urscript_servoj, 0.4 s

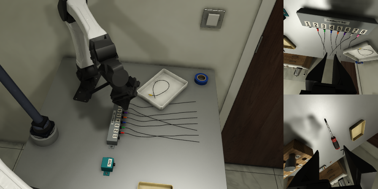R joints -20 -4 111 55 66 -7, 346 -338 118, 40 28 -87, 10 93 34, 75. L joints 44 -15 121 50 114 43, 285 139 116, 55 3 -83, -6 100 -1, 22. Camera 486 -524 948, -14 65 -74, 97 24 3
servoj([-0.3553, -0.0697, 1.9452, 0.9587, 1.1577, -0.1176]) # right
rq_move(0) # right
servoj([0.7724, -0.2620, 2.1147, 0.8668, 1.9863, 0.7430]) # left
rq_move(181) # left

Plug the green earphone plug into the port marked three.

servoj([0.7475, -0.3428, 2.1443, 0.8630, 1.9735, 0.6527]) # left
